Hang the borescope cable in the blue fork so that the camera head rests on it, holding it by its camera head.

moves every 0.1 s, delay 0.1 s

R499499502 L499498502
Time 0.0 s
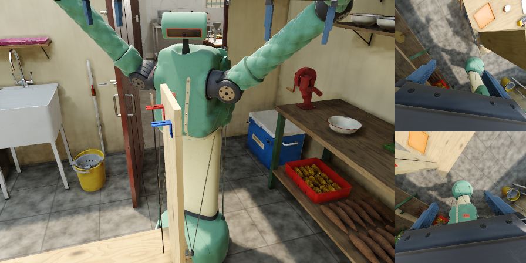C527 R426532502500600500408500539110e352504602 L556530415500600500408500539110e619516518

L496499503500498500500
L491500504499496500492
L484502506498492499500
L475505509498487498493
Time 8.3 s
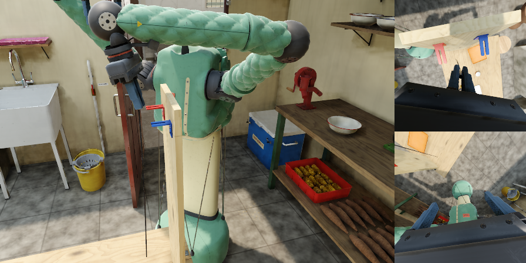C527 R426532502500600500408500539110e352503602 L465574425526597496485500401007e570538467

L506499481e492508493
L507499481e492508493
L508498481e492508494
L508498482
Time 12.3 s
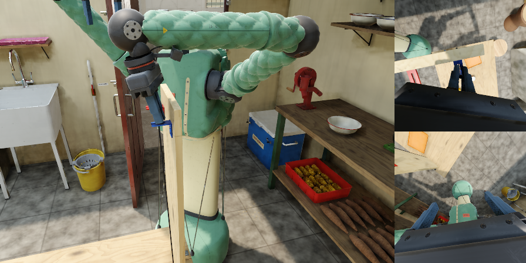C527 R426532502500600500408500539110e352504602 L479577412526596496485500401007e578535472

L499498502
hold
L499498502
hold
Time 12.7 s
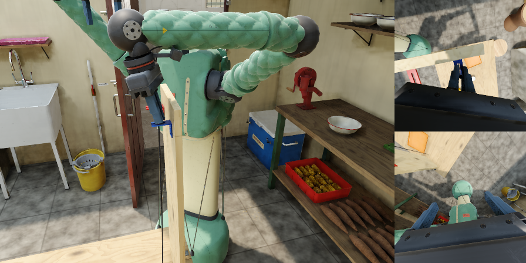C527 R426532502500600500408500539110e352504602 L479577412526596496485500401007e578535472

hold
hold
hold
hold
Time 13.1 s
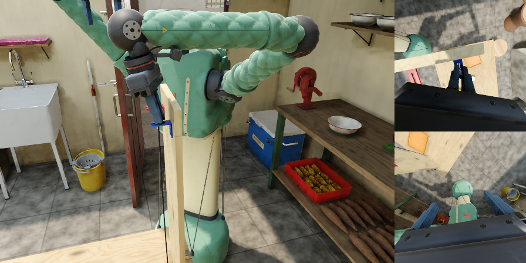C527 R426532502500600500408500539110e352504602 L479577412526596496485500401007e578535472

L500498502500500500512
hold
hold
hold
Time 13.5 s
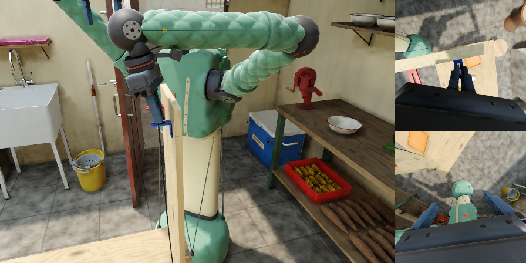C527 R426532502500600500408500539110e352504602 L479577412526596496485500401008e578535472

L499498501
L498494502
L497488502
L494479503
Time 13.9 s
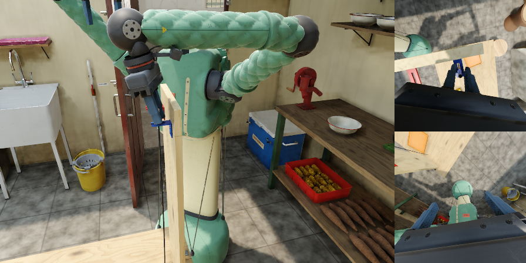C527 R426532502500600500408500539110e352504602 L479576411526596496485500401019e577534472

L492472504500500500513
L491466507e482496497
L492466512500500500540e486504493
L494470523500500500540e491502496
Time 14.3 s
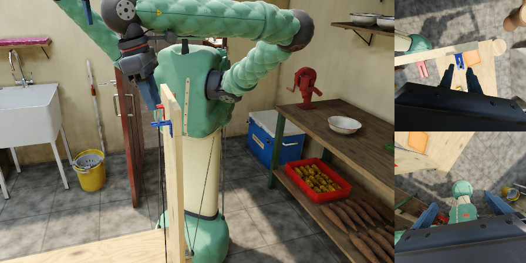C527 R426532502500600500408500539110e352503602 L477568412526597497485500401029e573531474

L496474532500500500540e496495503
L498479534500500500533e498488508
L499484531500500500517e498487510
L499490523
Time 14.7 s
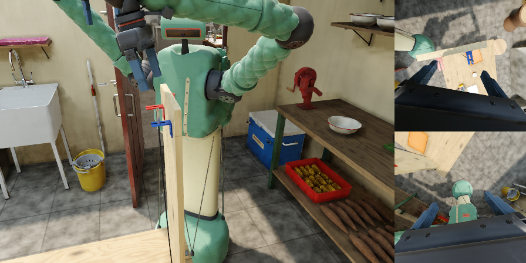C527 R426532502500600500408500539110e352503602 L474555423526597496485500401105e574528476

L499493514
L499497506
hold
hold
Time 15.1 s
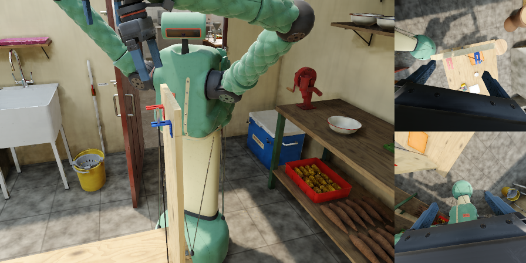C527 R426532503500600500408500539110e352504602 L474552430526597496485500401110e575525479

hold
hold
hold
L500498503
